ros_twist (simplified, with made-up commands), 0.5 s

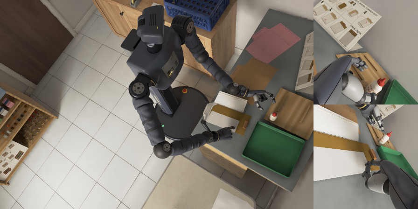R 507 -114 805, 5 8 -100, 59 80 9, 0, tips 33 78 94, 29 110 121, 6 40 64, -10 38 59, -22 38 55. L 646 147 890, 84 -42 -34, -44 -90 1, 68, tips 15 -6 124, 23 -89 125, 6 -89 125, -10 -41 66, -21 -39 60. Base. Camera 717 -478 2454, -40 18 -90, 81 53 -25

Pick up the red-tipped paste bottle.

right_twist: {linear: {x: 0.000, y: 0.000, z: 0.000}, angular: {x: 0.00, y: 0.00, z: 0.00}}
right_gripper: {position: 0.000}
right_thumb: {thumb_x: 0.000, thumb_y: 0.000, thumb_z: 0.000}
right_index: {index_x: -0.001, index_y: -0.002, index_z: -0.001}
right_middle: {middle_x: 0.000, middle_y: 0.000, middle_z: 0.000}
right_ring: {ring_x: 0.000, ring_y: 0.000, ring_z: 0.000}
right_little: {little_x: 0.000, little_y: 0.000, little_z: 0.000}
left_twist: {linear: {x: 0.086, y: -0.042, z: -0.071}, angular: {x: 0.00, y: 0.00, z: 0.00}}
left_gripper: {position: 0.068}
left_thumb: {thumb_x: 0.000, thumb_y: 0.000, thumb_z: 0.000}
left_index: {index_x: 0.000, index_y: 0.000, index_z: 0.000}
left_middle: {middle_x: 0.000, middle_y: 0.000, middle_z: 0.000}
left_ring: {ring_x: 0.000, ring_y: 0.000, ring_z: 0.000}
left_little: {little_x: 0.000, little_y: 0.000, little_z: 0.000}
cmd_vel: {linear: {x: 0.000, y: 0.000}, angular: {z: 0.000}}
